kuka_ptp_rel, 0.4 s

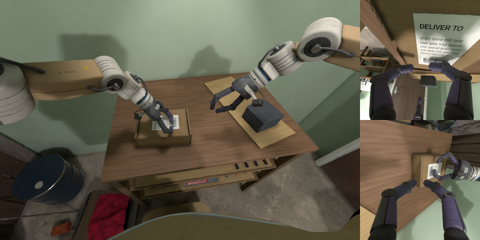R joints 99 53 -96 99 -56 28 60, 426 -198 177, 5 64 -77, 5 76 64, 14, tips 0 -15 146, 0 15 147. L joints 95 3 -115 65 -37 35 -15, 436 -34 86, -16 -56 -81, 99 -8 -14, 28, tips 0 25 130, 0 -20 127. Torso joints 527. Base. Head -9 50. Camera 97 -12 541, 63 -9 -77, -15 -99 0

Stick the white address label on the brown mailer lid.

R: PTP_REL {A1 0.07, A2 -0.12, A3 0.03, A4 -0.07, A5 -0.08, A6 0.03, A7 0.07}
R: GRIP(14.3)
L: PTP_REL {A1 -1.61, A2 -1.65, A3 -0.57, A4 -2.24, A5 0.68, A6 -0.16, A7 -0.42}
L: GRIP(45.8)
